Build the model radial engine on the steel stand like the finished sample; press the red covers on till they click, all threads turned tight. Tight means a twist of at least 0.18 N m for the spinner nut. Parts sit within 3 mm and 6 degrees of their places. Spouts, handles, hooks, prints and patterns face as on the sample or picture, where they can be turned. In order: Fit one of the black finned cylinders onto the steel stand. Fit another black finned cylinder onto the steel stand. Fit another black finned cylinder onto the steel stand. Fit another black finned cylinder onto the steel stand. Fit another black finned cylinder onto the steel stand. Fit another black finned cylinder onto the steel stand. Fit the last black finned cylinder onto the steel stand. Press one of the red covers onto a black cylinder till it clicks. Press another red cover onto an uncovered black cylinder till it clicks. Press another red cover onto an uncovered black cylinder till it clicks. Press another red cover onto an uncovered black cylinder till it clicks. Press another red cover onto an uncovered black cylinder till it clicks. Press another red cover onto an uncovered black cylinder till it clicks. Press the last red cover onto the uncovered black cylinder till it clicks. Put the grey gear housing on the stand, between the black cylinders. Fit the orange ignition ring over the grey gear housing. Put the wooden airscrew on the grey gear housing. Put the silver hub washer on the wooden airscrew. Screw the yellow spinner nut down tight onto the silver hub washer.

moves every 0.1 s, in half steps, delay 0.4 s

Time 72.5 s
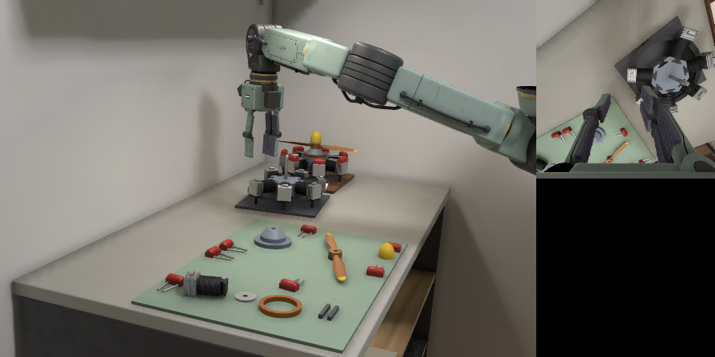C513 R495572614499600500578501563048e544521539

R473516371500478500500
R475516374500478500500
R474516372498476499500
R475516374498476499500
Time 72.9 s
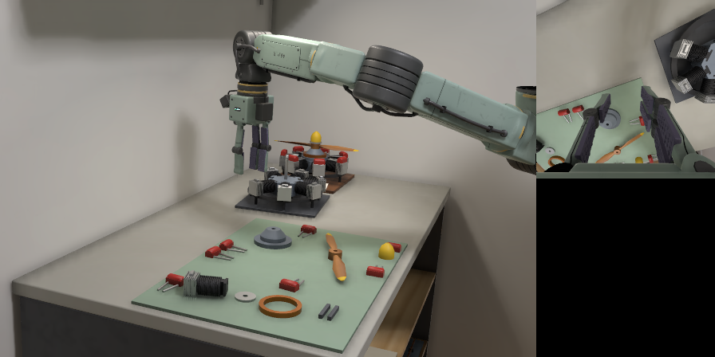C513 R490575587500600500565500576048e548521518

R475516374500476500500
R474514372500476500500
R473514373500478500500
R475516374497478501500
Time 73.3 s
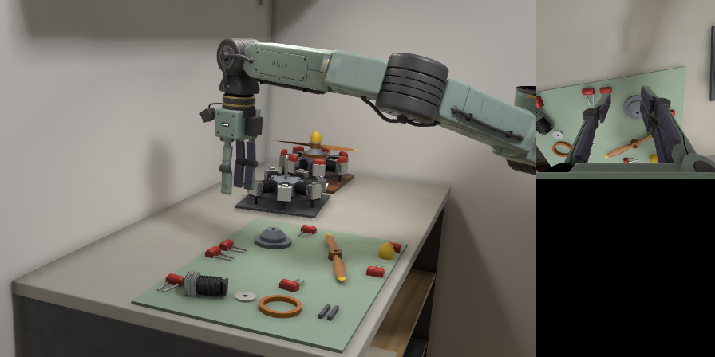C513 R485579559500600500551500586048e555523503

R475516374497476501500
R476516377500476500500
R476520382500478500500
R481520402499482502500
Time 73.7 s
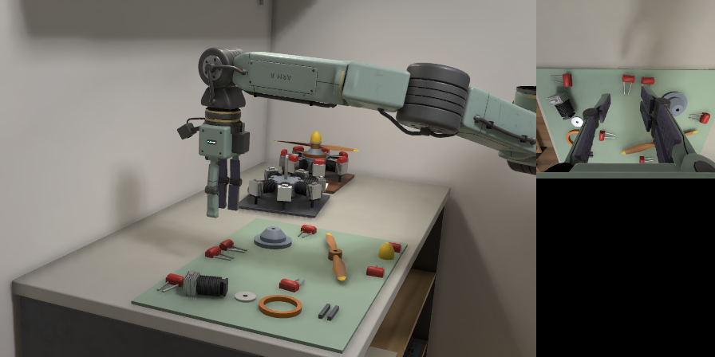C513 R479582532500600501535499594048e561526493

R486518432497488501500
R490516454497492501500
R494516481
R497512494
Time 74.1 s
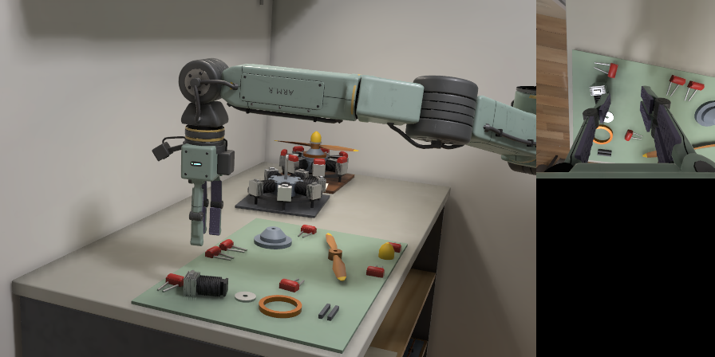C513 R474586505500600501518499598048e563530489

R500506500
R499502502
hold
hold
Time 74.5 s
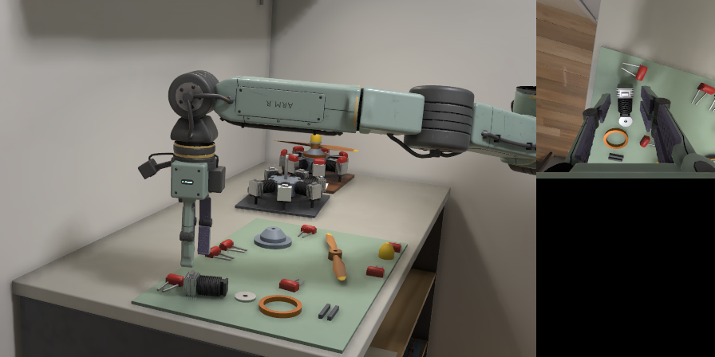C513 R472590494500600500512500599048e562532489

hold
R502516501
R502532501
R503540499
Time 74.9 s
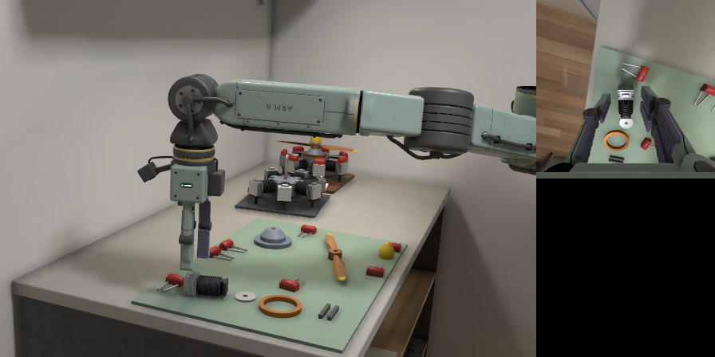C513 R472590494500600500512500599048e562533489

R501534498500498500500
R500524500
R500510500
R500502500
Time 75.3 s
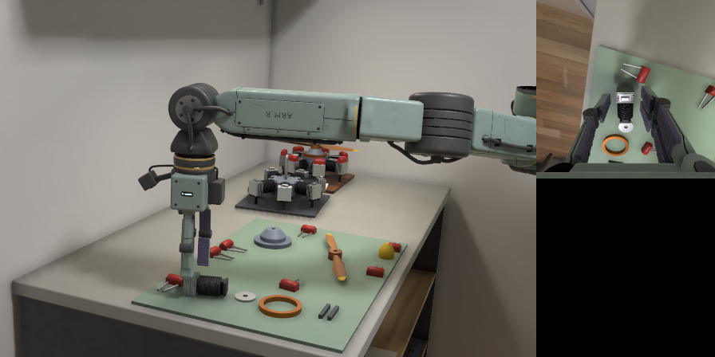C513 R472595494500600500512500599048e562534488

hold
hold
R500500500500500500471
hold
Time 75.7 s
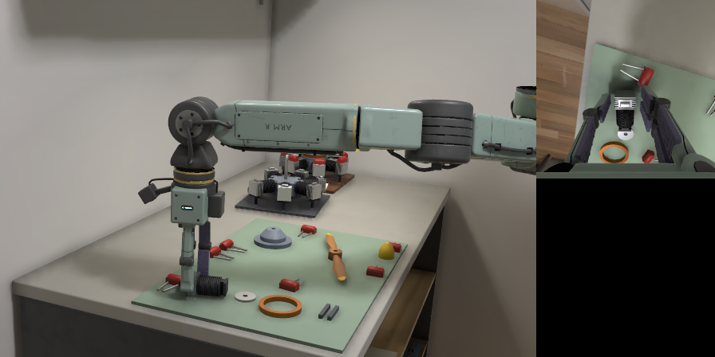C513 R472599494500600500511500599048e562537488

hold
hold
hold
hold
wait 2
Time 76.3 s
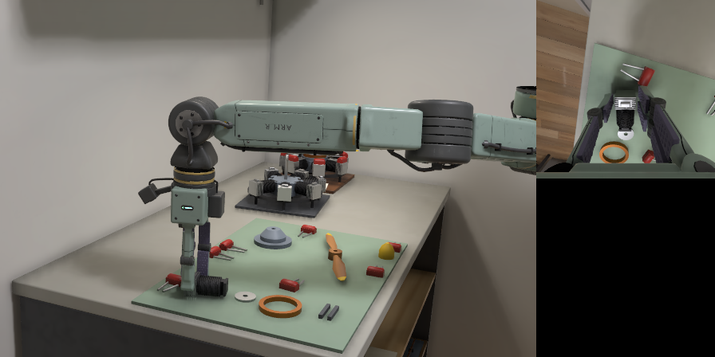C513 R472599494500600500511500599035e562537488

hold
hold
R500492500
R500476500
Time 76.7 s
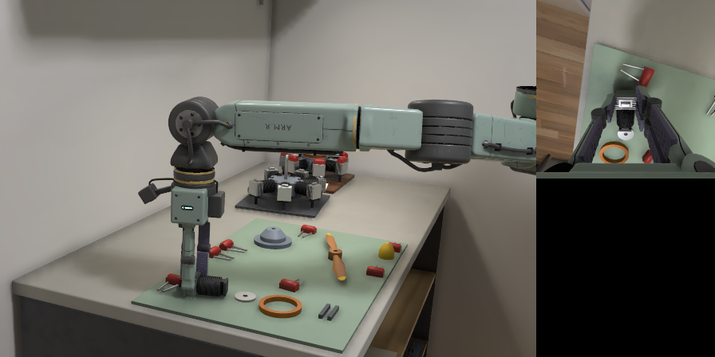C513 R472599494500600500511500599031e562537488

R502460510
R503448529500502500500
R508450558
R511460587501502498500
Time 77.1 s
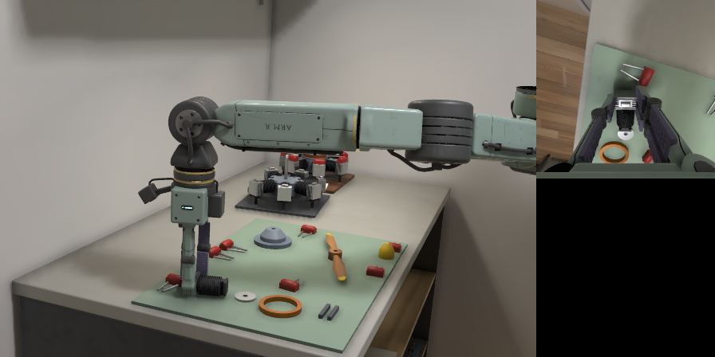C513 R472599494500600500511500599031e562536488

R514474607501504498500
R514482620500504500500
R516488625500504500500
R517488628501504498500
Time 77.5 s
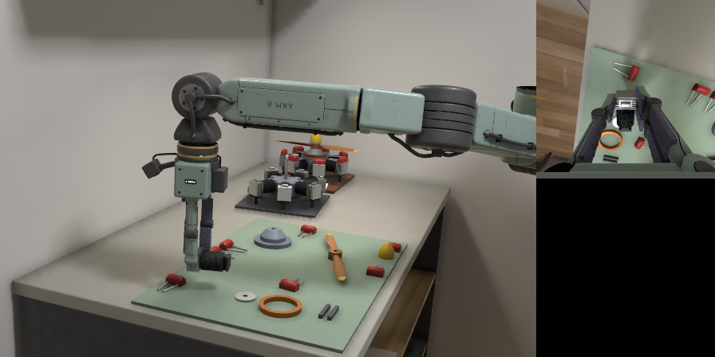C513 R473589501499600500512500599031e563531489

R516490625503504499500
R517490628502504501500
R517490628500504500500
R518490631500504500500
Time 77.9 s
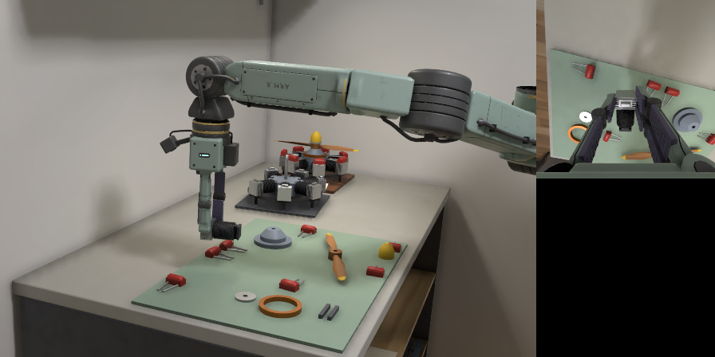C513 R476584526500600499515501599031e560527493

R517492628501504498500
R516490625503504499500
R515490627502504501500
R518490626500504500500
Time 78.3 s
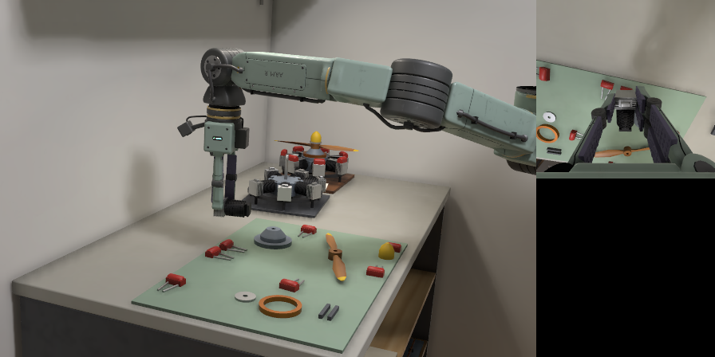C513 R479582553500600499518501598031e554524503

R519492629500504500500
R516492625500504500500
R517490628502504501500
R517490628502504501500
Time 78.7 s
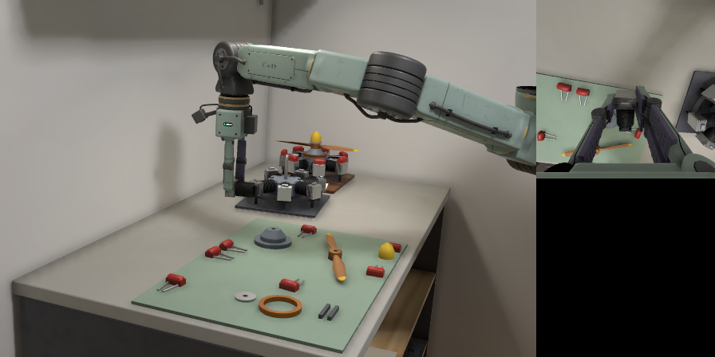C513 R483580581500600500521500598031e548523518

R517492624501504503500
R515496618499504502500
R514502604500504500500
R510508589502504501500
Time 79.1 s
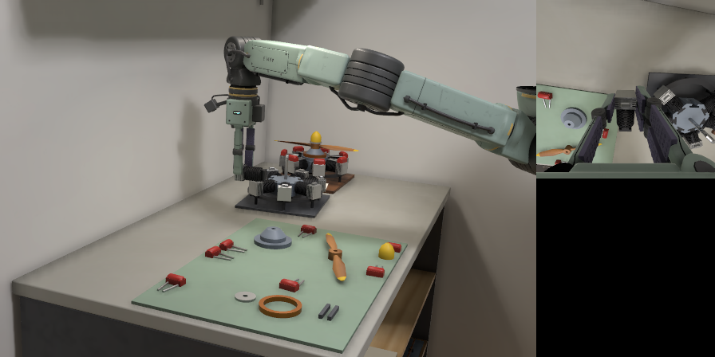C513 R487578608501600500524500597031e543523539

R507512565
R507518539
R501522519
R499522506
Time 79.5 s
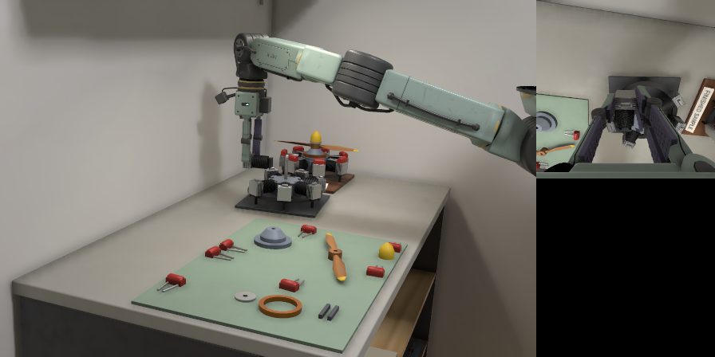C513 R490577634501600499526500596031e543525562

R500518500
R501512498
R500508500
hold
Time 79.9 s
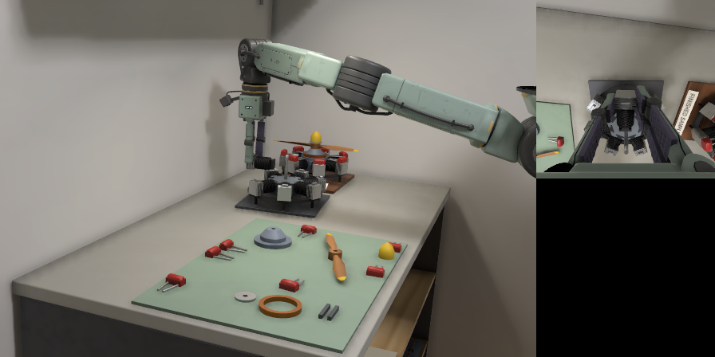C513 R491581644500600500527500596031e544528571

hold
R500500500
hold
hold
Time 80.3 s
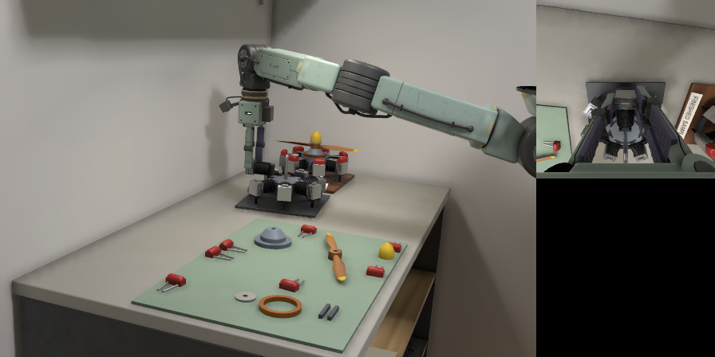C513 R491584644500600500527500596031e544529571

R500504500
R501508498
R501510498498500499500
R500510500
R502512501
R500514500
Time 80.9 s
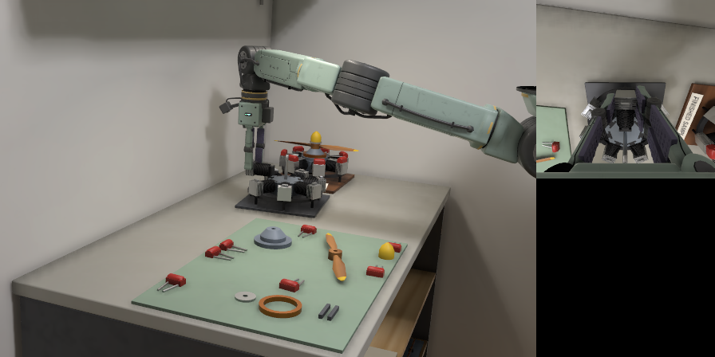C513 R491585644500600500527500596031e544530571

R501518498
R500518500
R500518500
R500516500
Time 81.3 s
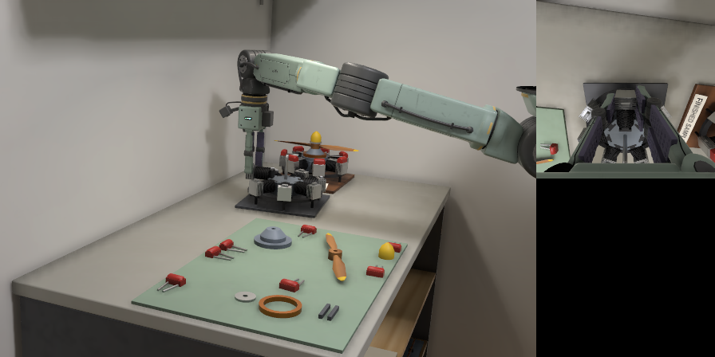C513 R491587644500600500527500596031e544531571

R500510500
R500504500
R500502500
hold
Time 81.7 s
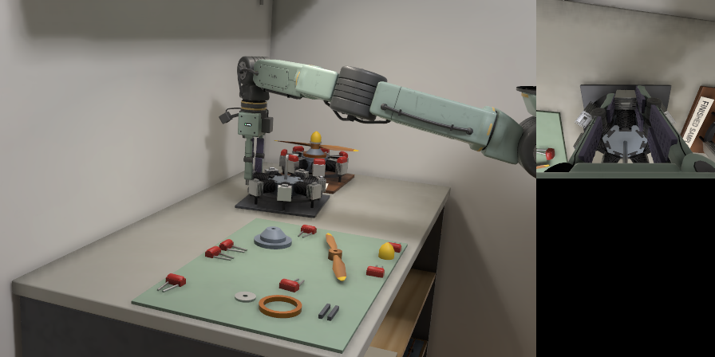C513 R491591644500600499527500596031e543533571

hold
R500502500500500500514
hold
hold
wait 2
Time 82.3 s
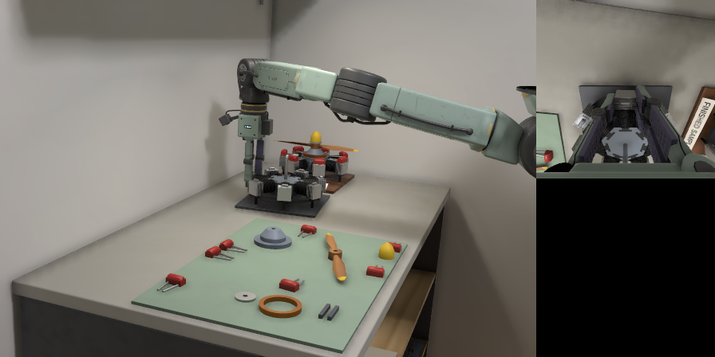C513 R491592644500600500527500596031e543533570

hold
R500490500
R500476500
R504458493500496500500
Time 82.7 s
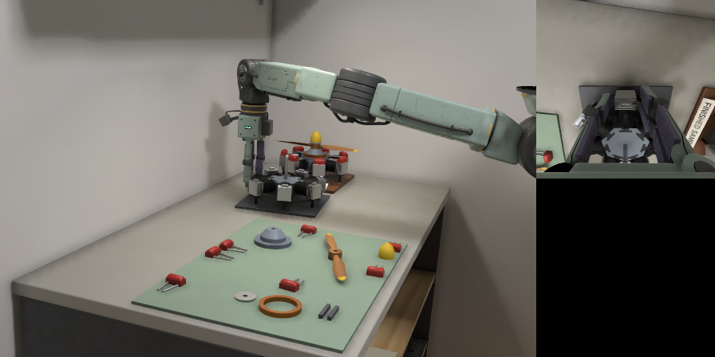C513 R491592644500600500527500596045e543533570

R510442480500488500500
R521446455500472500500
R537466425500452500500
R549490401500438500500
R556504387501430498500
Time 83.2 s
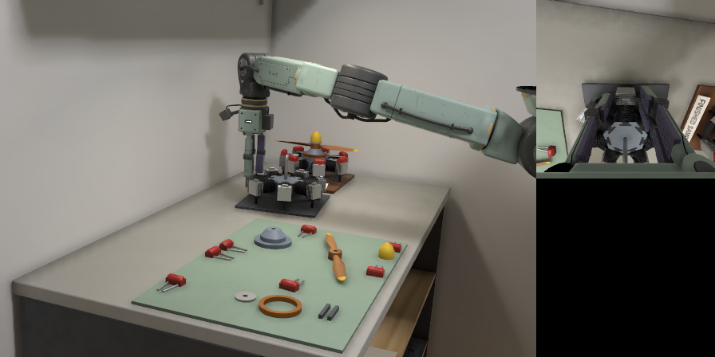C513 R492587644500600500526500597045e543531570

R561512383501426498500e513492358
R561516383499426497500e520504366
R559518382499426497500e526516372
R561516378499424497500e539508374
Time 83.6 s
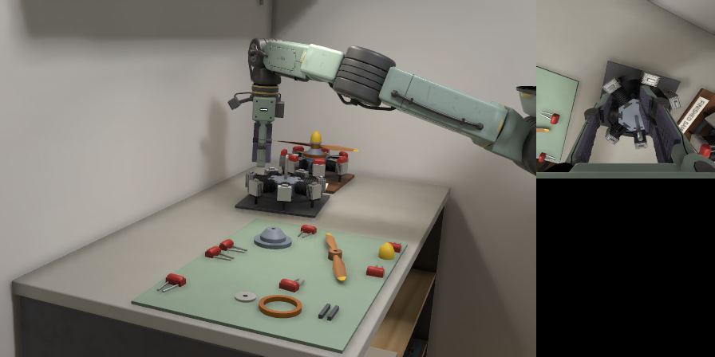C513 R499580629499600500495500600045e543522550

R558518388501428498500
R553522399499434497500e549506401
R542524420499448497500e536528422
R526526450499468497500e522524453
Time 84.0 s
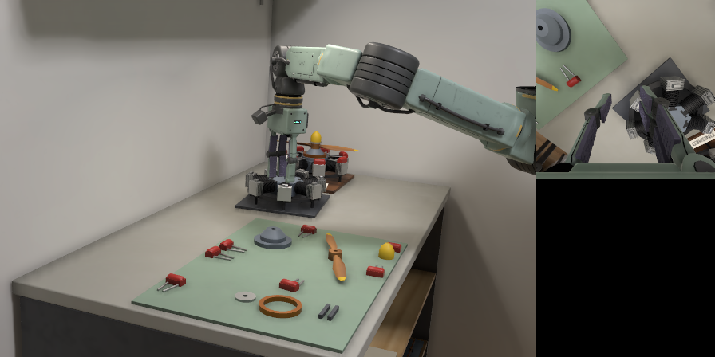C513 R512583604499600500443499582045e548521521

R513526475499484497500e510516476
R505524491
R501518498
R500510500
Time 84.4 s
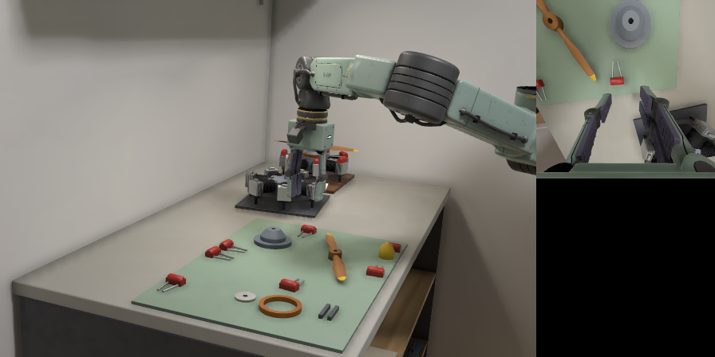C513 R523587583499600500412499548045e558523499

hold
R500500500
hold
hold
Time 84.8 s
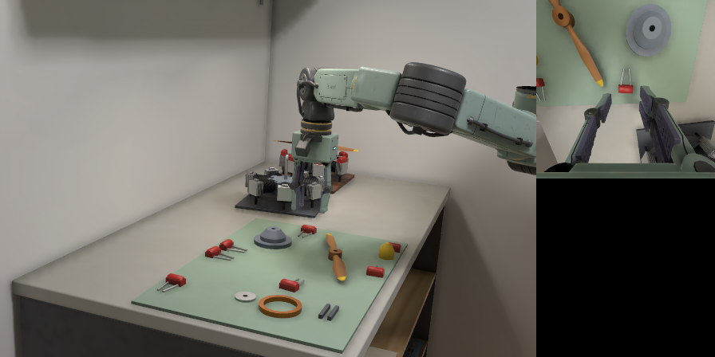C513 R525592579500600500409500541045e559525496

R500512500
R500524500500504500500
R501536498500506500500
R499542497500504500500
R500538500500502500500
R500526500
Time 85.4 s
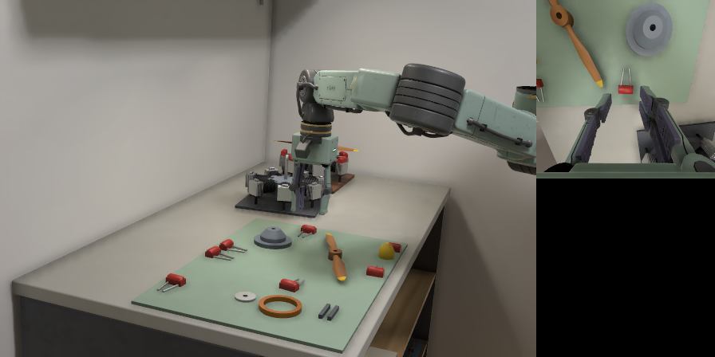C513 R525593579500600500409500542045e558526496

R500512500
R498506499
hold
R500500500
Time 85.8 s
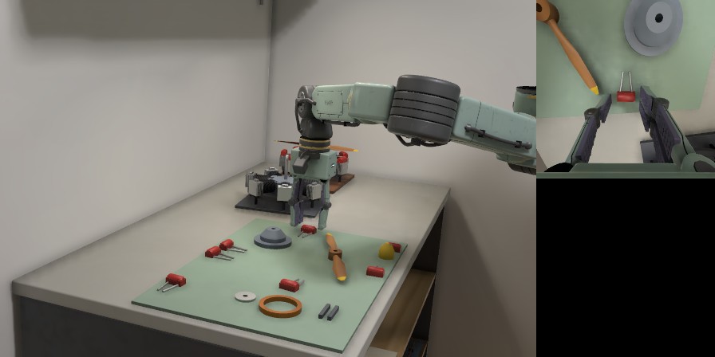C513 R525601579500600500410500544045e557530496

hold
hold
R500500500500500500472
hold
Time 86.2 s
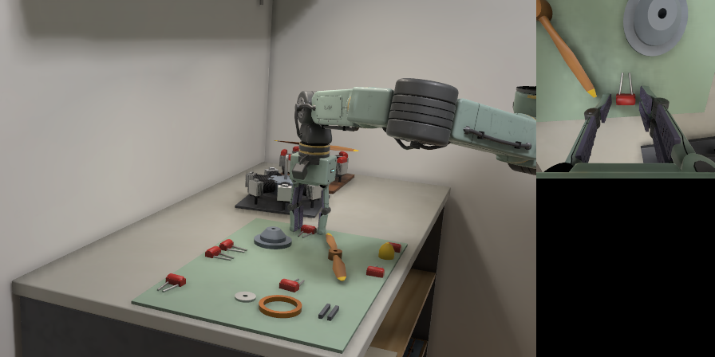C513 R524603579500600500410500544045e557531496

hold
hold
hold
hold
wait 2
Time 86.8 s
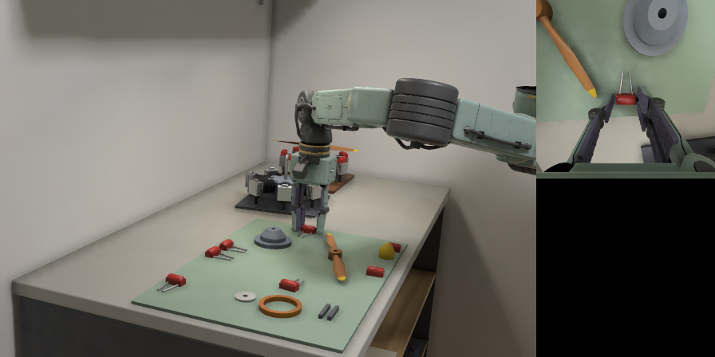C513 R524603579500600500410500544033e557531496

R500498500
R500484500
R501468503500502500500
R502454522500510500500
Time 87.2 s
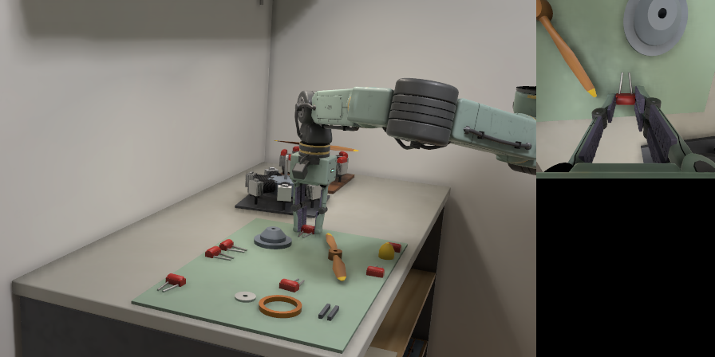C513 R524603579500600500410500544029e557531496

R508448545500520500500
R512448576500532500500
R516452599500542500500
R518460613500548500500
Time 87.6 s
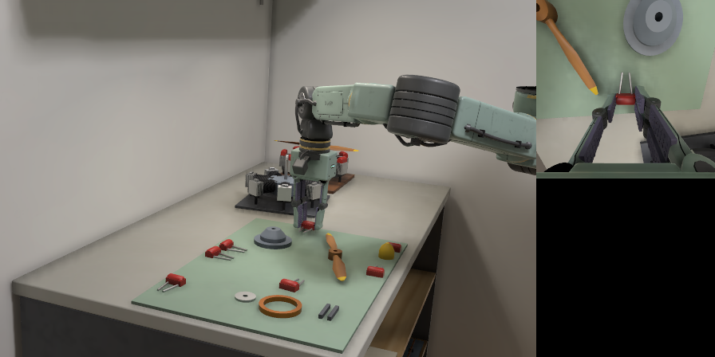C513 R525599579500600500411500545029e558529496

R520464618500552500500e457500604
R520464623500552500500
R519466620502550501500
R519470616502550501500
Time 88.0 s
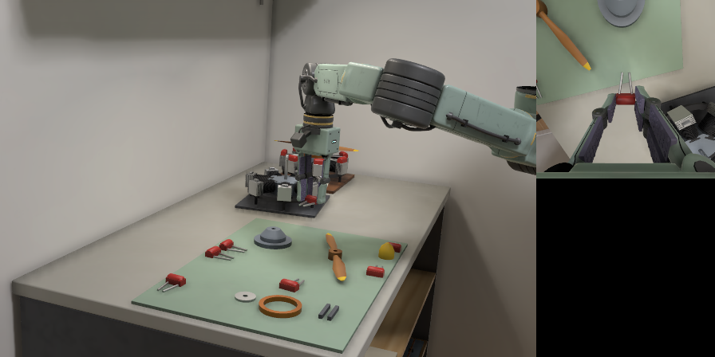C513 R527588594500600500423500564029e552524508

R517478606502546501500
R514490586502538501500
R511504565502528501500
R506516537502516501500
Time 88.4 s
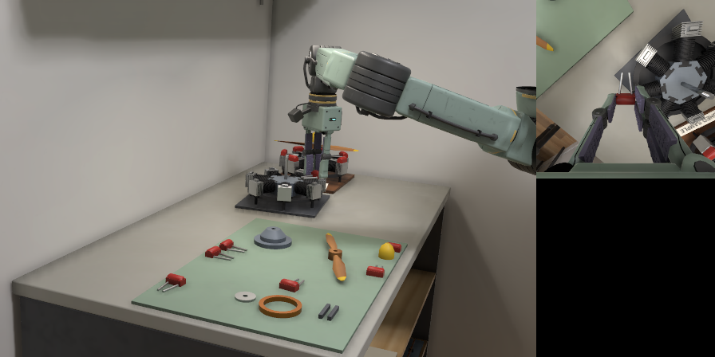C513 R531581620500600499453501588029e544524531

R501522516
R500524504
R500520500500500500500
R501516498
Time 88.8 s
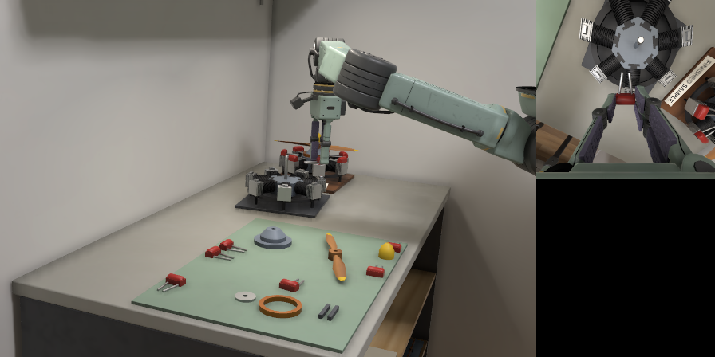C513 R534578640500600500480500598029e542524550

R500510500
R498506499
hold
hold
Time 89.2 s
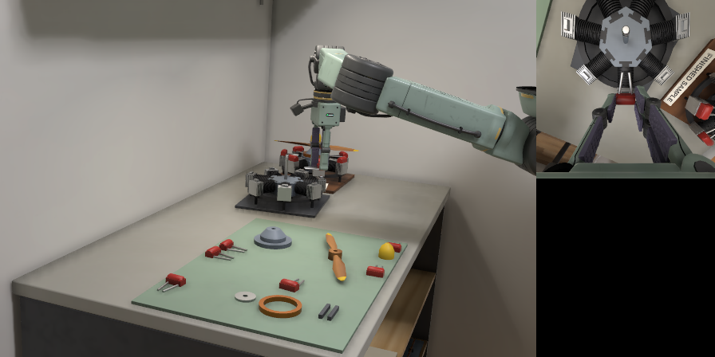C513 R534583642500600500483500599029e542526552

hold
R502504501
R502508501
R500510500
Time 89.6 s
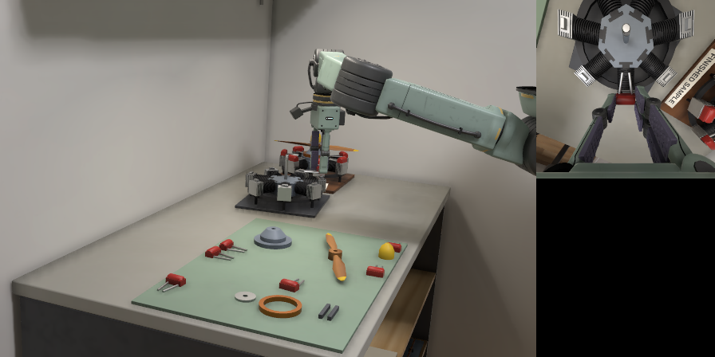C513 R534584642500600500483500599029e541527552

R500510500
R500510500
R500512500
R500514500
R500516500
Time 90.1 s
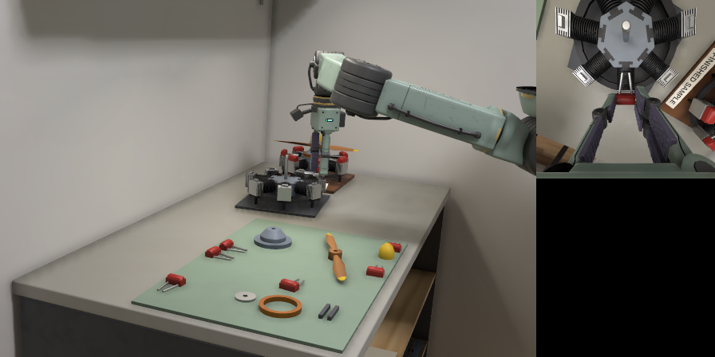C513 R534586642500600500483500599029e541528552

R500522500
R500528500
hold
hold
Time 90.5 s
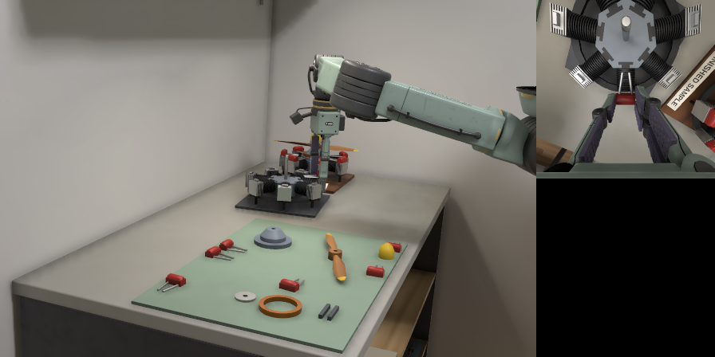C513 R534587642500600500483500599029e541529552

R500520500
R500510500
R500502500
R500494500
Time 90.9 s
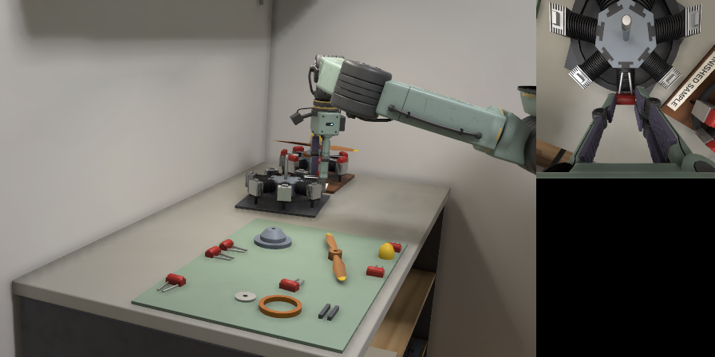C513 R535588642500600500483500599029e541529552

R500492500
hold
R500498500
hold
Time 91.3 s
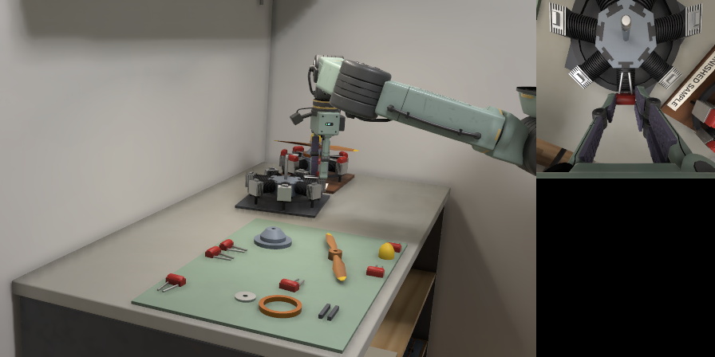C513 R535588642500600500483500599029e541529552

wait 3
R500502500
R500506500
R500508500
hold
hold
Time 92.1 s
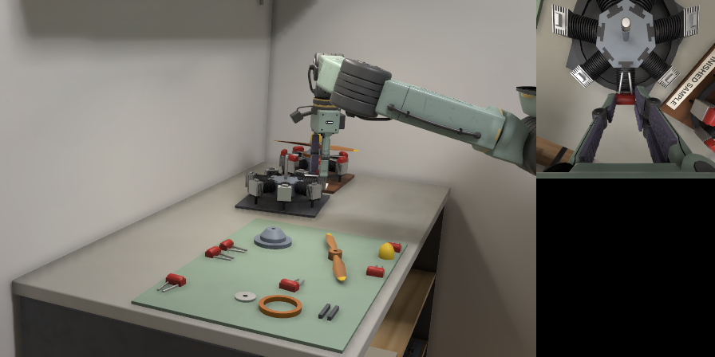C513 R535587642500600500483500599029e541528552

R500500500500500500516
hold
hold
hold
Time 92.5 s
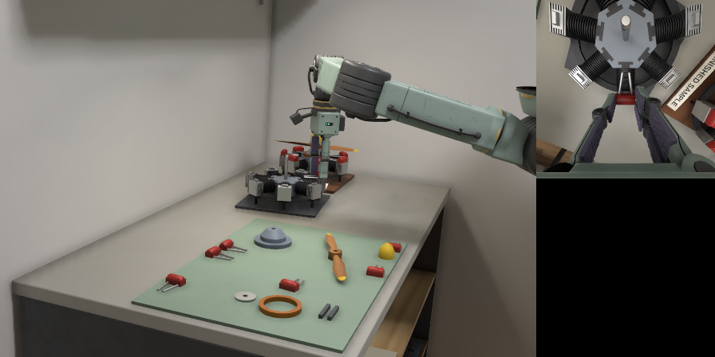C513 R535588642500600500483500599029e541528552

hold
hold
R500498500
R500486500
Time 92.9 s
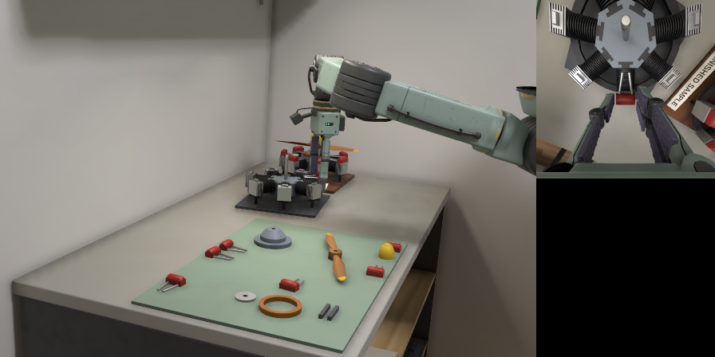C513 R535588642500600500483500599039e541528552

R500472496
R496464478500496500500
R492464455500492500500
R487474426500488500500e504492428
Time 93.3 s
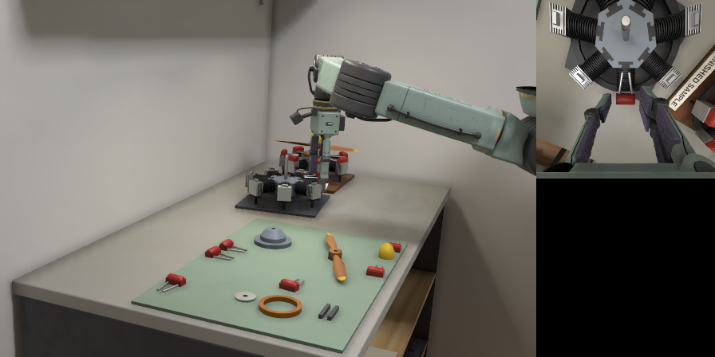C513 R535587642500600500483500599045e541528552

R482488400500482500500
R480498386500480500500
R480502379498480499500
R480506377499478497500
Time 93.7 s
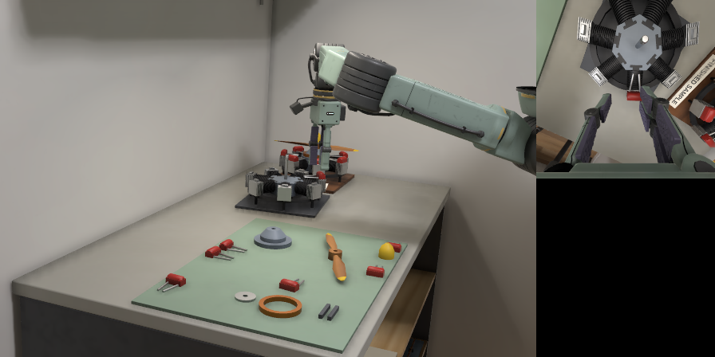C513 R533580635500600500479500598045e542525547

R480508374499478497500
R478508374498478499500
R478508374498478499500e550514400
R479508376500478500500
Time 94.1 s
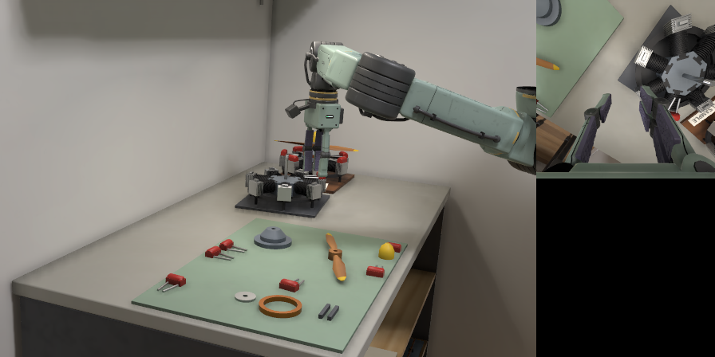C513 R529579610499600500465500594045e545524524

R478508374500478500500
R479506376498478499500
R479508376498478499500
R478508374498478499500
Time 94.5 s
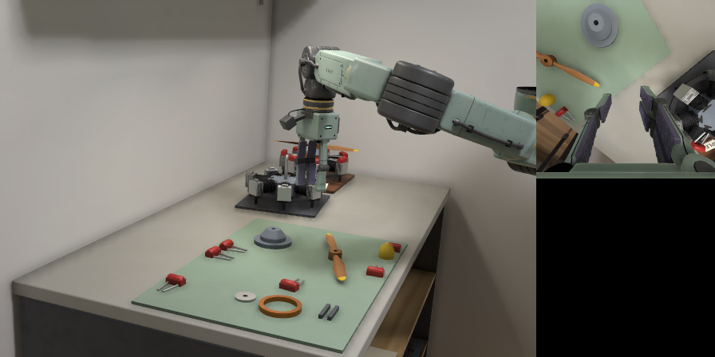C513 R525581583500600500450500586045e555526501

R478508374498478499500
R479508376498478499500e560518450
R479508376499478502500
R479510376499480502500
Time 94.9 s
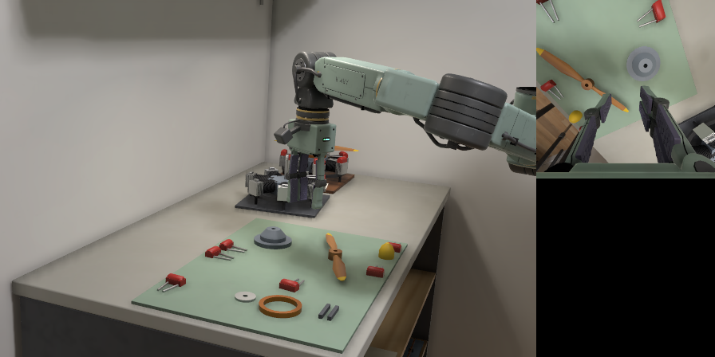C513 R520583556500600501436499577045e569528483

R480510382498480499500
R483514390498480499500
R484516406498484499500
R488520433497488501500
